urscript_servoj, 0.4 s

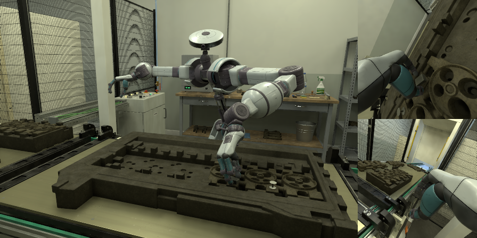R joints 110 62 -87 131 32 -90 102, 697 -258 1171, 42 0 -91, 78 -50 37, 65, tips 22 15 153, 29 101 154, 5 101 155. L joints 92 98 -89 90 -125 47 -150, 512 886 972, -16 30 -94, -90 -44 1, 24, tips 22 -28 153, 22 -90 154, 9 -54 92. Torso joints 498. Camera 1097 1595 1411, -43 -87 -23, -90 44 0
servoj([1.9261, 1.0800, -1.5184, 2.2794, 0.5560, -1.5775, 1.7743]) # right
rq_move(115) # right
set_thumb([0.022, 0.015, 0.153]) # right
set_index([0.029, 0.101, 0.154]) # right
set_middle([0.005, 0.101, 0.155]) # right
servoj([1.6065, 1.7128, -1.5473, 1.5765, -2.1756, 0.8245, -2.6097]) # left
rq_move(203) # left
set_thumb([0.022, -0.028, 0.153]) # left
set_index([0.022, -0.090, 0.154]) # left
set_middle([0.009, -0.054, 0.092]) # left
set_torso([0.498])

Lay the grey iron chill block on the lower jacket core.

set_thumb([0.023, 0.016, 0.153]) # right
servoj([1.6214, 1.7318, -1.4733, 1.6246, -2.1526, 0.9140, -2.6426]) # left
rq_move(204) # left
set_index([0.022, -0.088, 0.154]) # left
set_middle([0.009, -0.055, 0.093]) # left
